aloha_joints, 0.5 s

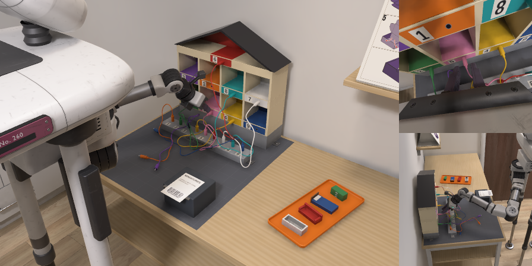R joints -73 75 81 110 124 66 -33, 836 138 113, 68 -5 -74, -7 -100 0, 26. Torso joints 613. Base. Camera -218 -740 865, 64 55 -53, 64 -77 -2
[-1.269, 1.304, 1.422, 1.920, 2.162, 1.155, -0.572, 0.23, 0.613, 0.000, 0.000, 0.000]

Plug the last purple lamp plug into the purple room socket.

[-1.367, 1.338, 1.361, 1.892, 1.733, 1.122, -0.006, 0.23, 0.613, 0.000, 0.000, 0.000]
